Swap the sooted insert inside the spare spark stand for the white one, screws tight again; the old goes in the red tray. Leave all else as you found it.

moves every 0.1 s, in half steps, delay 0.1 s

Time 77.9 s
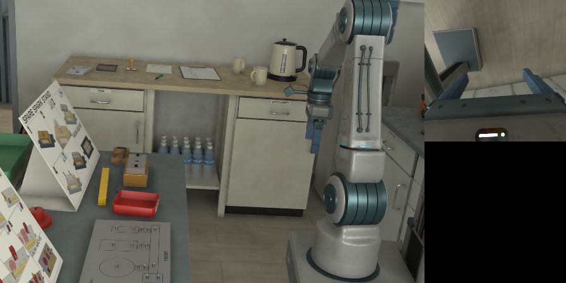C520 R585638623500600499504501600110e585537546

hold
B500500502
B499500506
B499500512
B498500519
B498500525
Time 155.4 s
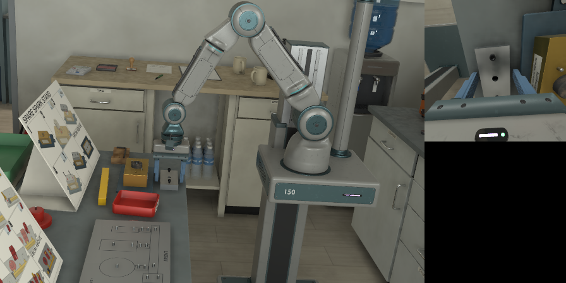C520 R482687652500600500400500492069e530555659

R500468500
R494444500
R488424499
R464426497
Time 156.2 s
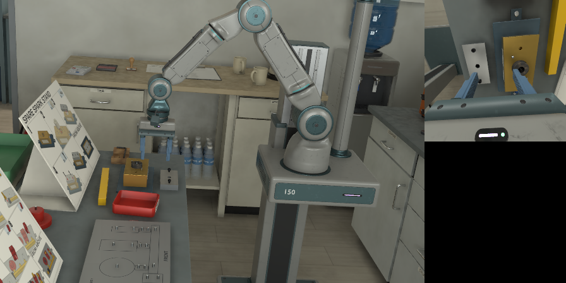C520 R468669651500600500400500492069e535551660

R434526494
R461532498
R484530500
R498518500
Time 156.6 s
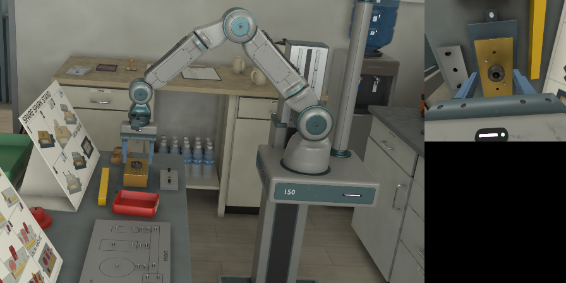C520 R456674651500600500400500492069e524561659

hold
hold
R500500500
hold
R500500502500500500460
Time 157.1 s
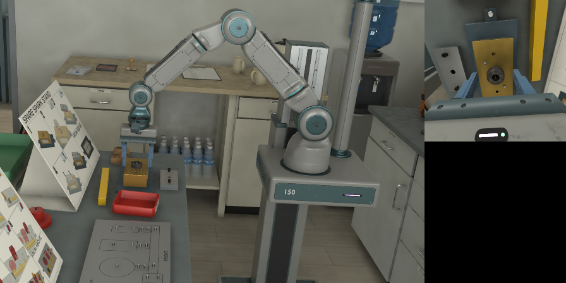C520 R456675650500600500400500492069e524561659

R501498502500500500460
R501496502500500500460
R500498500500500500490
R500496500500500500490
R500492500500500500490
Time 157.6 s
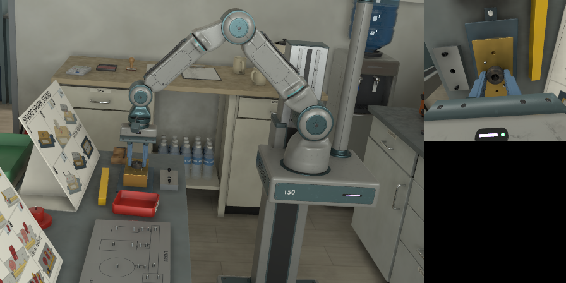C520 R456675651500600500400500492034e524561659

R500488500
R500484500
R502480500
R500476500
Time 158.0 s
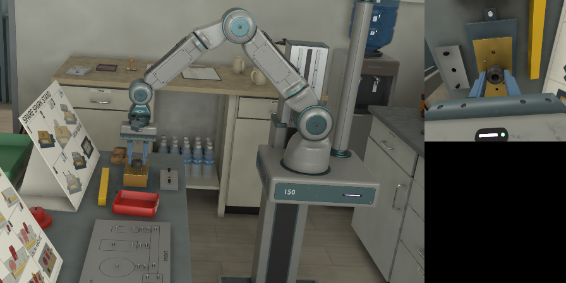C520 R456673651500600500400500492034e525560659

R500476500
R500474500
R501472494
R503470478
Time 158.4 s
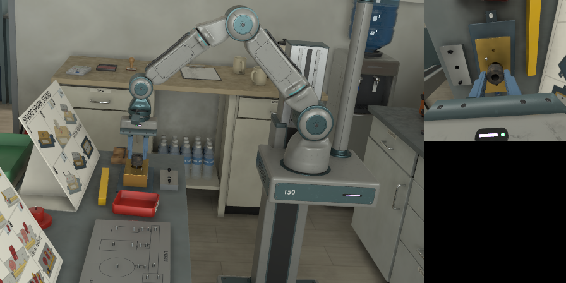C520 R456668651500600500400500492034e527557660

R508474452
R509484424
R511494406
R513500398
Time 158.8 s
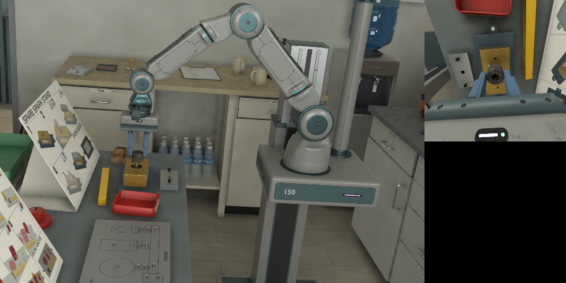C520 R457664642500600500400500493034e529556656

R516500397
R516500395
R514506396
R512516402
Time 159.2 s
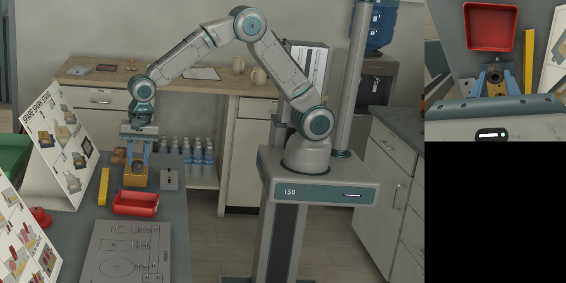C520 R460664622500600501400500492034e530557646

R511530416498500500500
R508540442
R505540470
R501522490
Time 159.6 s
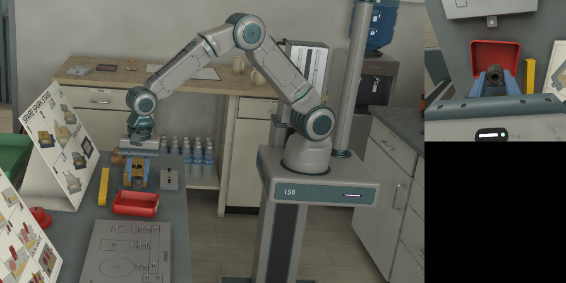C520 R462669605500600500400500492034e528562637

R500506498
R500498500
hold
R500500500
R501512502
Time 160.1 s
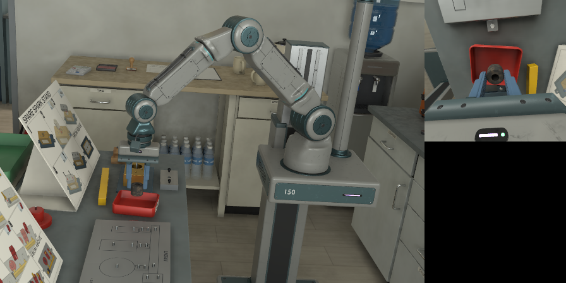C520 R462672603500600500400500492034e527563636

R503526503
R503538503
R501540502
R502534500
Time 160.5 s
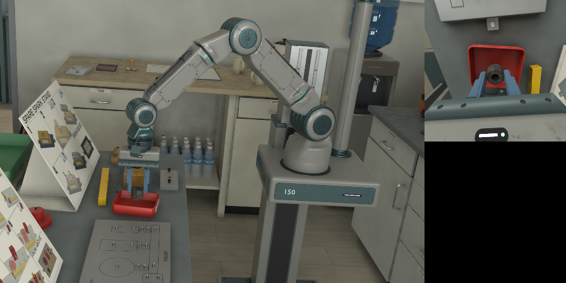C520 R463678604500600500400500492034e524566636

R500522500
R500512500
hold
R500500500
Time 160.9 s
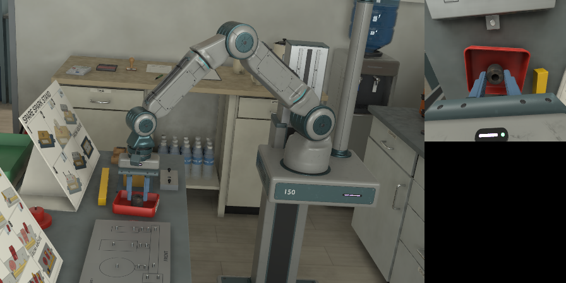C520 R463682604500600500400500492034e523567635

hold
hold
R500500500500500500518
hold
hold
